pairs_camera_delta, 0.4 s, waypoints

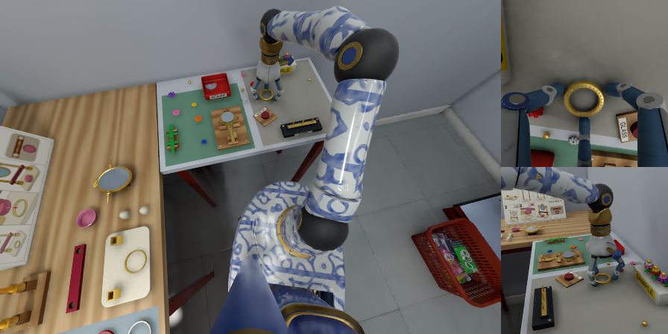R 66 -305 745, 1 40 92, -7 92 -40, 65, tips 0 -41 146, 35 21 146, -34 20 146. Camera 579, 0 -39 -92

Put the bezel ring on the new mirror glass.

position x=+0 y=+0 z=+0 rotation rx=+0.0 ry=+0.1 rz=-0.1 grip=-24 thumb thumb_x=+0 thumb_y=+9 thumb_z=+0 index index_x=-7 index_y=-4 index_z=+0 middle middle_x=+6 middle_y=-4 middle_z=+1
